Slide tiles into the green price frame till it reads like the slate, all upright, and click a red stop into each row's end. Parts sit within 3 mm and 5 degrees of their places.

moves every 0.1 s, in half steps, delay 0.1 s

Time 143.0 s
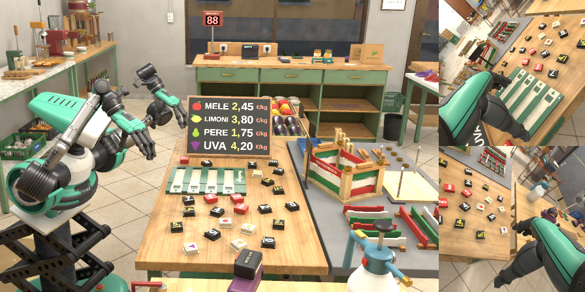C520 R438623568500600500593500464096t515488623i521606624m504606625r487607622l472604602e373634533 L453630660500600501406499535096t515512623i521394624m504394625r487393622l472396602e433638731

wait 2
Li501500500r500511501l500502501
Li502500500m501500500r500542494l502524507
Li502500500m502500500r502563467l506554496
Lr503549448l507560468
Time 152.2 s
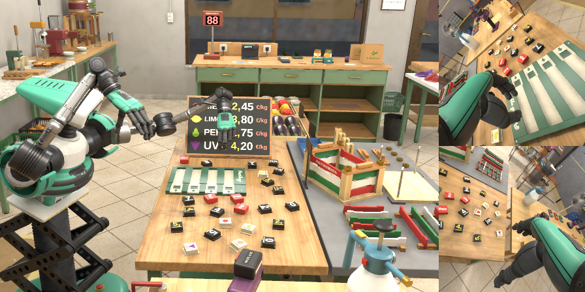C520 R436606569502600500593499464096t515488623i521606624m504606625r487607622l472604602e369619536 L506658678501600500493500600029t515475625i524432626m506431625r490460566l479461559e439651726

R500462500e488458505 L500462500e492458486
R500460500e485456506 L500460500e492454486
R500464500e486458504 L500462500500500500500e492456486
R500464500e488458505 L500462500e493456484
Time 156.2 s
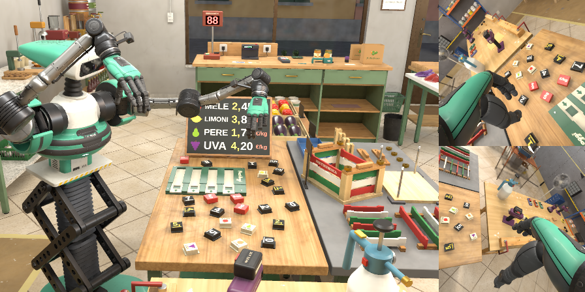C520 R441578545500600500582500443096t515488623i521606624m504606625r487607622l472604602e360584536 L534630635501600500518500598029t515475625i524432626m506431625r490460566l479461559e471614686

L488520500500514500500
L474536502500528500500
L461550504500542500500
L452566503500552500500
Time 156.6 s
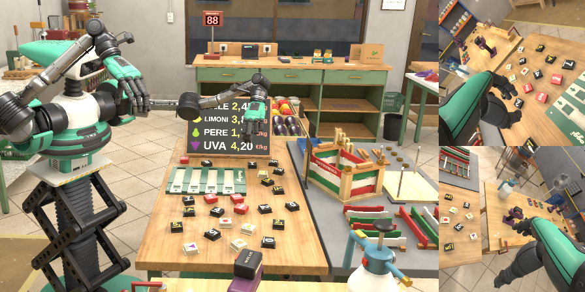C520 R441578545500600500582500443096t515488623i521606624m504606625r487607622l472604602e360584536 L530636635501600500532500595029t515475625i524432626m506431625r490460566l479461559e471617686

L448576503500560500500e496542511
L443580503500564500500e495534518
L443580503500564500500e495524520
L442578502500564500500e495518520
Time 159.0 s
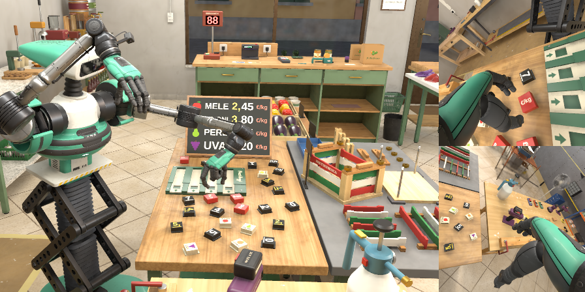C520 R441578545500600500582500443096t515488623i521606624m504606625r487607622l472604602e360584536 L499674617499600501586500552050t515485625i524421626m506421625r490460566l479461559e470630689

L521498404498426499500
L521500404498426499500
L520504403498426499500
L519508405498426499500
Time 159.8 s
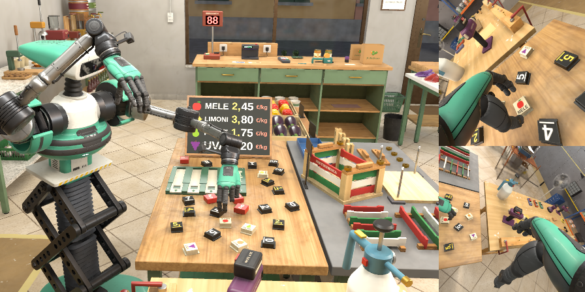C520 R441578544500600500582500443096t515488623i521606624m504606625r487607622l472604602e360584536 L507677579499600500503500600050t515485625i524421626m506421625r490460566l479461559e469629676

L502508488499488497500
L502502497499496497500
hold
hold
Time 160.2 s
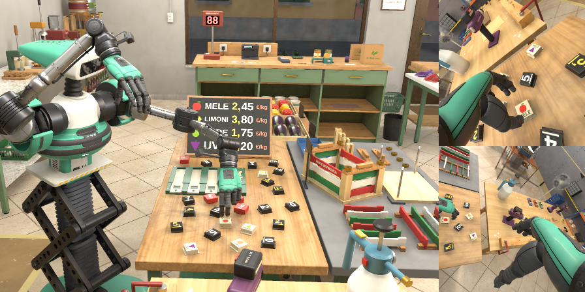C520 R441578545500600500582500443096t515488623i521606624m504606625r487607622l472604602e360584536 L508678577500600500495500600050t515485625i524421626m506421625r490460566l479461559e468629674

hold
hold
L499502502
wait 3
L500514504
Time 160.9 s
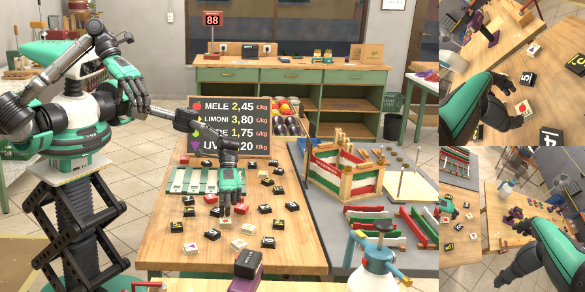C520 R441578545500600500582500443096t515488623i521606624m504606625r487607622l472604602e360584536 L508679577500600500495500600050t515485625i524421626m506421625r490460566l479461559e468629674

L498530508502502501500
L498542508
L499542502500500500500t500496500i500503500m500503500
L500534500t500494500i500509500m500509500
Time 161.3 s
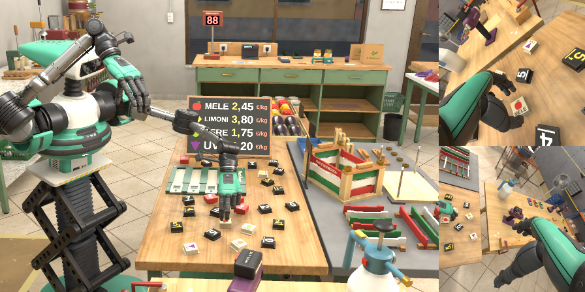C520 R441578545500600500582500443096t515488623i521606624m504606625r487607622l472604602e360584536 L507684578500600500496500600050t515485625i524421626m506421625r490460566l479461559e468632675

L500522500t500494500i500506500m500510500
L500512500t500495500i500506500m500505500
L500504500t500495500i500504500m500503500
Lt500496499i500503499m500502499
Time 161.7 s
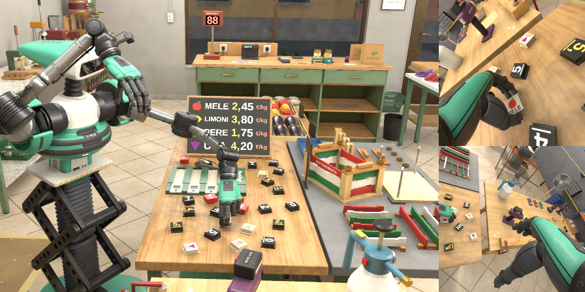C520 R441578545500600500582500443096t515488623i521606624m504606625r487607622l472604602e360584536 L508690578500600500496500600036t515479625i524428626m506429626r490460566l479461559e467634674

R500500500 Lt501489497i499506498m500506498r500500498l500500498
Lt502481495i499509497m500510496r500500497l501500497
Lt502479495i499510498m500510497
Lt502479495i499510498m499511497r500500497l501499497
L498486499r500500497
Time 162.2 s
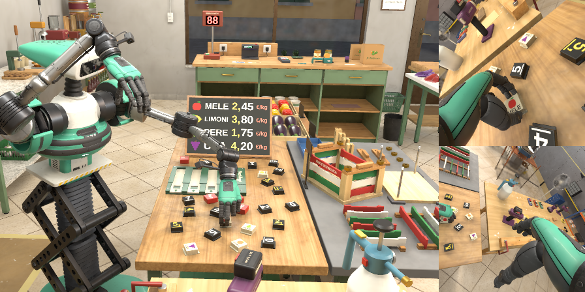C520 R441578545500600500582500443096t515488623i521606624m504606625r487607622l472604602e360584536 L508690578500600500496500600032t515477624i524430625m507431625r490460563l479461557e467634674

L499472502500498500500r500500497l500500498
L500452509500486500500r500500497l500500498
L500440521500470500500
L503444548500454500500t501481495m500510497r500499497l500499498e515466572
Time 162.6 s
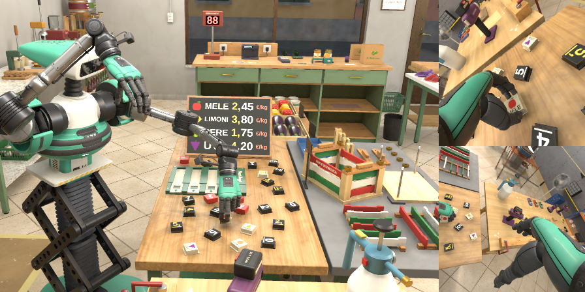C520 R441578544500600500582500443096t515488623i521606624m504606625r487607622l472604602e360584536 L508684579500600500492500600032t515477624i524430625m506431625r491460560l479460554e468632677

L506456572500444500500e511466591
L507472586499440502500
L507486591501438503500i499509498m500509497r499499499l500499499
L508492592501438503500t501482496
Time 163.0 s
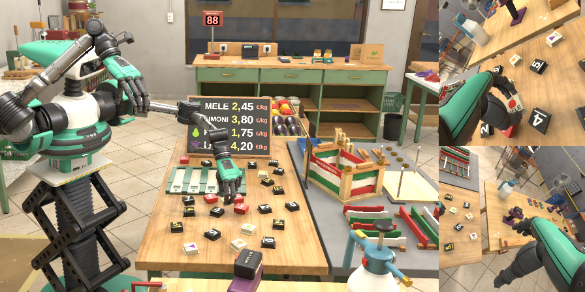C520 R441578545500600500582500443096t515488623i521606624m504606625r487607622l472604602e360584536 L509675593501600500454500589032t515478624i524431625m506431625r491459557l479459552e470626694

L506498592502438501500r499499499
L506502592502438501500r500498499
L507506593502436501500i499508498
L507510593502436501500
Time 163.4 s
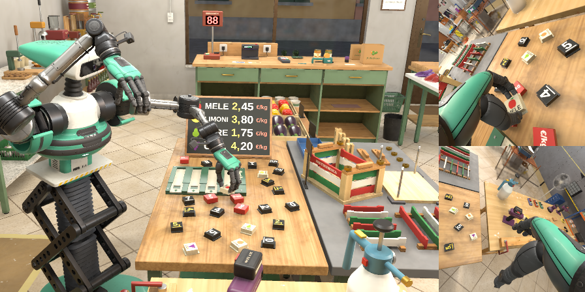C520 R441578545500600500582500443096t515488623i521606624m504606625r487607622l472604602e360584536 L510674612500600500419500559032t515478624i524431625m507431625r490458556l478458551e468624710

L507514591502438501500t501483496
L508520580501446503500m499508497
L507524566502454501500e491496520
L503520543502468501500
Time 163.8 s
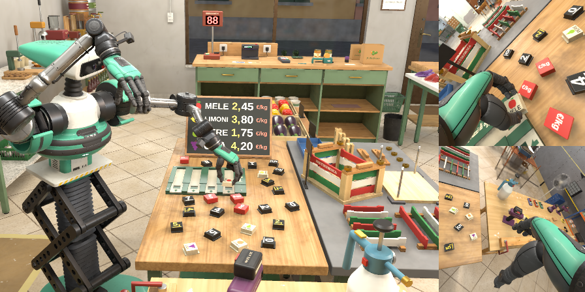C520 R441578545500600500582500443096t515488623i521606624m504606625r487607622l472604602e360584536 L512677631500600499402500518032t515478624i524431625m507431625r490457556l478458551e464624719

L502512524502480501500
L500508512502490501500
hold
hold
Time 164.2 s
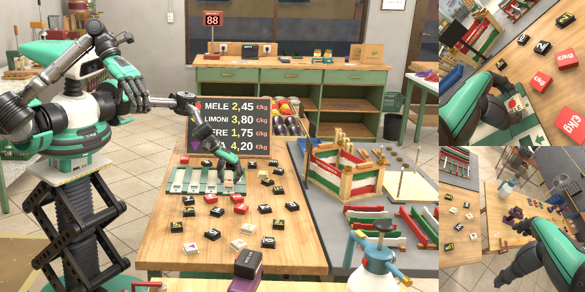C520 R441578545500600500582500443096t515488623i521606624m504606625r487607622l472604602e360584536 L512680638500600500400500501032t515478624i524431625m506431625r490457556l478458551e463624721

hold
L500518500503502490500
L502534501504504481500
L500530500501504487500
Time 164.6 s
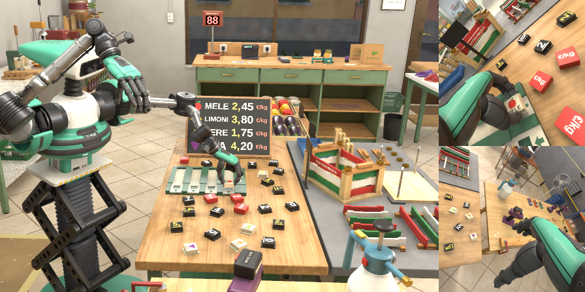C520 R441578545500600500582500443096t515488623i521606624m504606625r487607622l472604602e360584536 L513683638505600501400505502032t515478624i524431625m506431625r490457556l478458551e463625721

L498516499
L495508502499500502500
L493502501500500504500
L497500501500500512500
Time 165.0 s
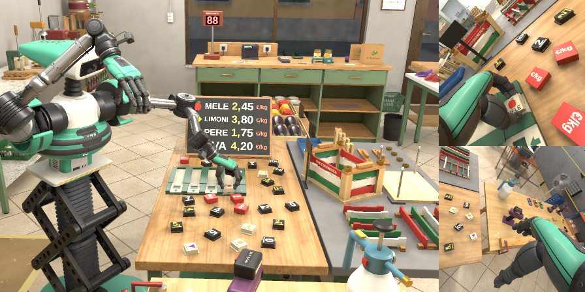C520 R441578545500600500582500443096t515488623i521606624m504606625r487607622l472604602e360584536 L512686638508600501400508503032t515478624i524431625m506431625r490457556l478458551e463626721

L503504504500500516500
L503504511500502512500t502482496i499509498m500510497
L503502520
L502502529
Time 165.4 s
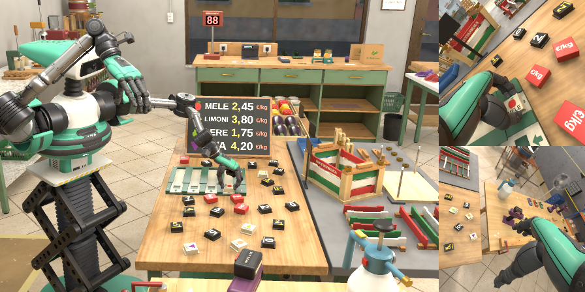C520 R441578544500600500582500443096t515488623i521606624m504606625r487607622l472604602e360584536 L513687640500600501400500504032t515477624i524430625m506431625r490457556l478458551e463626721

L502502533t501486497i499507499m500507498
L501502528t500495499i500502499m500502499
L501500519t500501500i500499500m500499500
L501500510t500501500i500499500m500499500
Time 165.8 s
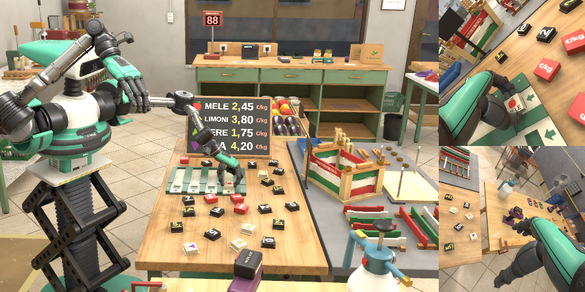C520 R441578545500600500582500443096t515488623i521606624m504606625r487607622l472604602e360584536 L513687645500600501400500504034t515478624i524430625m507430625r490457556l478458551e460625726

Lt500501500i500498500m500498500
Lt500502500i500497500m500497500
Lt500505500i500494500m500494500r500501501l500501501
L500500500r500501502l500500503
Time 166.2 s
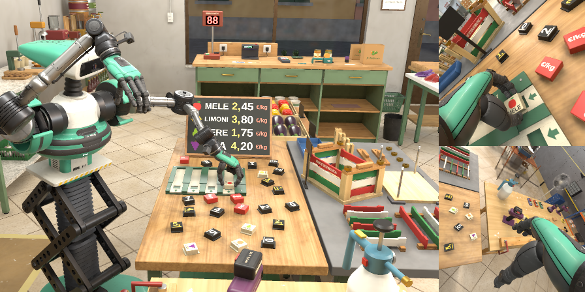C520 R441578545500600500582500443096t515488623i521606624m504606625r487607622l472604602e360584536 L513687646500600501400500504039t515481624i524427625m507427625r490457556l478458551e460624727

Lt500502500r500502506l500501503
L500498500r500501504l501502506
L498488499r500501507
L501472503r500501505l500500503
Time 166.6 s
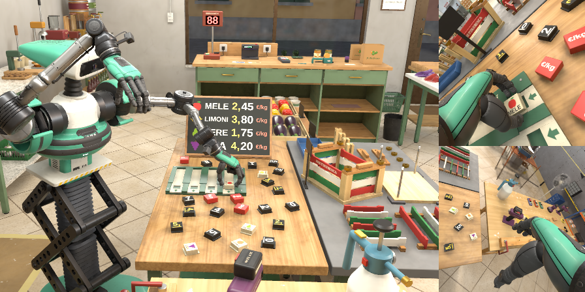C520 R441578545500600500582500443096t515488623i521606624m504606625r487607622l472604602e360584536 L513687646500600501400499504046t515484624i524423625m507423625r490459561l479461556e460624727

L509454512r500501503l500500502
L523442524t500502500i499498500m499498500r500500501
L549450548500502500500
L570468571500504500500m500498500
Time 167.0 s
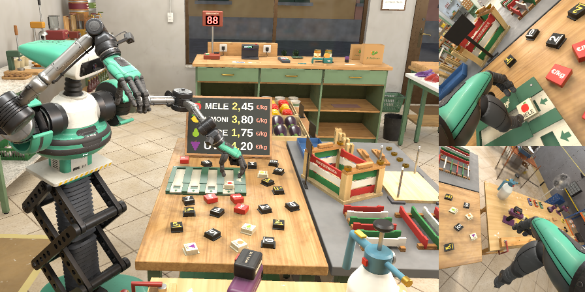C520 R441578545500600500582500443096t515488623i521606624m504606625r487607622l472604602e360584536 L517677650500600501400500504048t515485624i524422625m506422625r490460565l478461559e459622729

L579484583498504499500i500499500
L581496584498504499500
L582502583498504499500
L580506582
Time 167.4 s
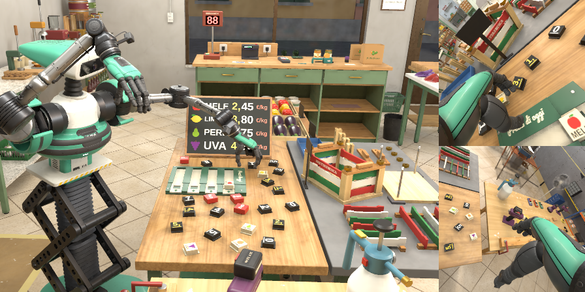C520 R441578545500600500582500443096t515488623i521606624m504606625r487607622l472604602e360584536 L534674667499600501400499508050t515486624i523421625m507421625r490460566l478461559e455620735

L571512574498502499500
L558516560e506498494
L541516541501502498500
L524510523
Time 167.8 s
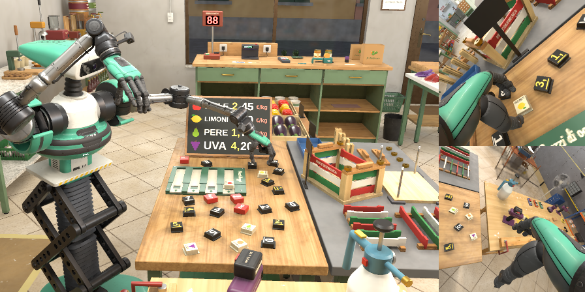C520 R441578545500600500582500443096t515488623i521606624m504606625r487607622l472604602e360584536 L548677682499600500400499509050t515486624i523421625m507421625r490460566l478461559e455620734

L509506509
hold
L500500500
hold
L500502500
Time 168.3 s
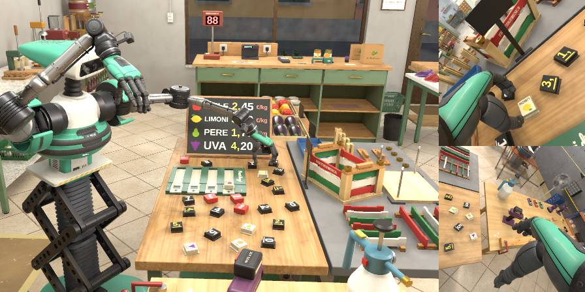C520 R441578545500600500582500443096t515488623i521606624m504606625r487607622l472604602e360584536 L550678684500600500400500510050t515486624i523421625m507421625r490460566l478461559e456620734

L498516499
L498532499
L498542499
L501542498t500497500i500503500m500503500
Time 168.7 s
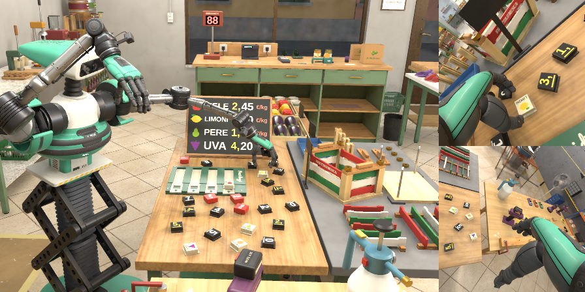C520 R441578545500600500582500443096t515488623i521606624m504606625r487607622l472604602e360584536 L550683684500600500400500510050t515486624i523421625m507421625r490460566l478461559e456621733

L500536500t500491500i500508500m500508500
L500524500t500498500i500501500m500502500
L500512500t500493499i500503500m500503499r500500499
L500504500t500499500i500502500m500502500r500500501
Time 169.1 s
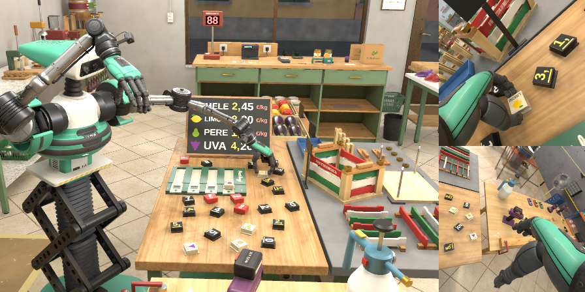C520 R441578545500600500582500443096t515488623i521606624m504606625r487607622l472604602e360584536 L550690683500600500400500510041t515481624i523425625m507425625r490460566l478461559e457623732

Lt500496500i500505500m500505500r500500501
Lt500497500i500505500
Lt500498500i500501500m500501500
Lt501490498i500504499m500504499r500500498l501500499
L500496500t502481495i499507498m499507497r500500497l501500497
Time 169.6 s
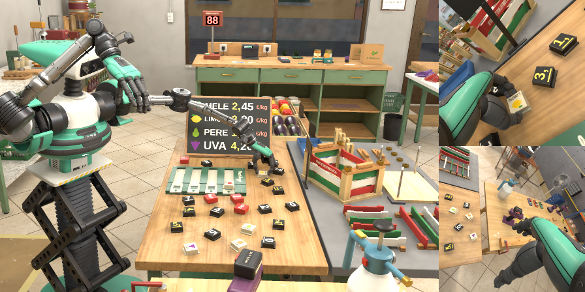C520 R441578545500600500582500443096t515488623i521606624m504606625r487607622l472604602e360584536 L550690684500600500400500510035t515478624i524429626m507429625r490460566l478461559e457623732

L500486500t502479495i499509498m499509497
L498472499498504499500t501479495i499511498m499511497r500500497l501500497
L495458497498518499500r500500497
L491450495500534500500r500500497l500500498
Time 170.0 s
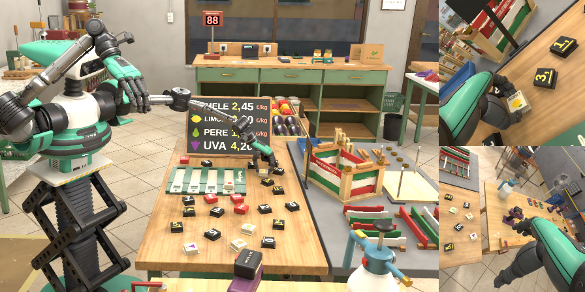C520 R441578545500600500582500443096t515488623i521606624m504606625r487607622l472604602e360584536 L550687683500600500401500511032t515476624i523429625m506429625r490460563l479461556e456622733

L481450485500550500500r500500497l500500498
L469456474500564500500
L460468469500570500500t501481495i499510498m500509497r500499497l500499498
L456478464500572500500t501482495i499509498
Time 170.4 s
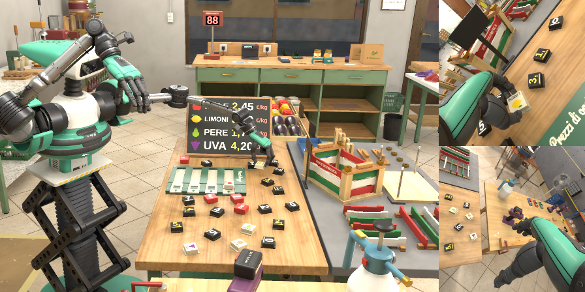C520 R441578545500600500582500443096t515488623i521606624m504606625r487607622l472604602e360584536 L546677680500600500410500544032t515476624i524429625m506429625r491460559l479461554e454620736

L452486462500572500500
L452492459500572500500r499499499l500499499
L450496458500572500500m500508497r499499499
L450498458499570502500e515502481
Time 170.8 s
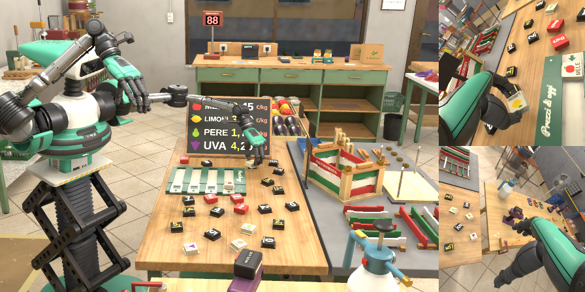C520 R441578545500600500582500443096t515488623i521606624m504606625r487607622l472604602e360584536 L536674672501600501446500584032t515476624i523429625m506429625r490459557l479459552e454620736

L450500458499570502500
L452500459500572500500t502481495m500509497r500499499l500499499
L450502458502572501500
L450500458502572501500
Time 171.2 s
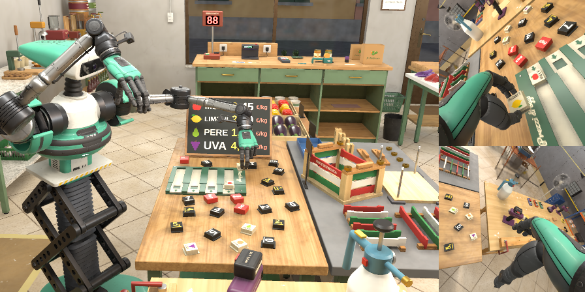C520 R441578545500600500582500443096t515488623i521606624m504606625r487607622l472604602e360584536 L526673663501600500495500600032t515476624i523429625m507429625r490458557l478459551e457621732

L450502458501572503500
L450502458501570503500
L450502458502570501500e523504451
L450504458500572500500e522502448
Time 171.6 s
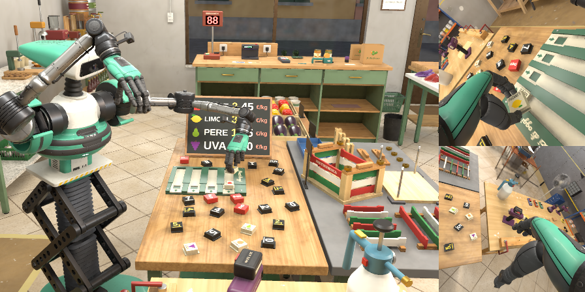C520 R441578545500600500582500443096t515488623i521606624m504606625r487607622l472604602e360584536 L515674654500600500547500588032t515476624i524429625m507429625r490458556l478458551e463624722

L452506459500572500500
L452508459502570501500
L452512459503570499500
L452516462503568499500
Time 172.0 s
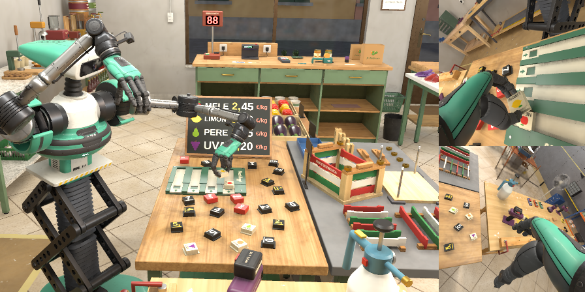C520 R441578545500600500582500443096t515488623i521606624m504606625r487607622l472604602e360584536 L505675646500600499585500552032t515476624i524429625m507429625r490458556l478458551e467625711

L458518468502562501500
L467518473500552500500e508502457
L478516481500536500500
L487510490500520500500
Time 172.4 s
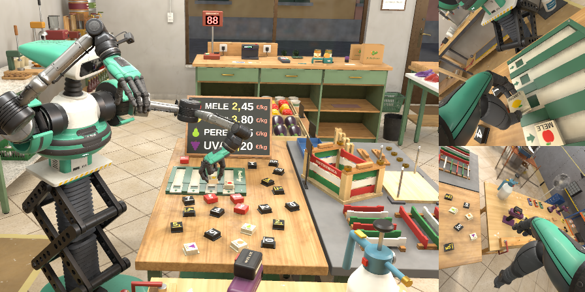C520 R441578544500600500582500443096t515488623i521606624m504606625r487607622l472604602e360584536 L496679639500600500600500508032t515476624i524429625m507429625r490458556l478458551e469626700

L495506497502508501500
hold
L500498500500500500500
hold
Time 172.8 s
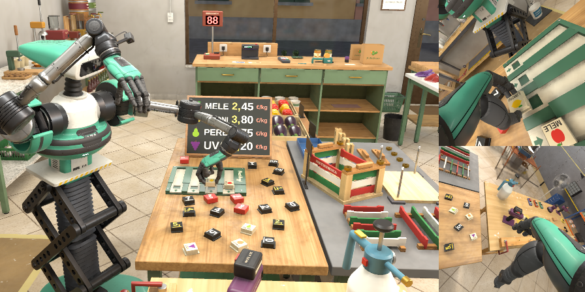C520 R441578545500600500582500443096t515488623i521606624m504606625r487607622l472604602e360584536 L494680637500600500600500498032t515476624i524429625m507429625r490458556l478458551e470627697

L499502502499500497500
L502518505503500490500
L504532509505498482500
L502528508503498486500
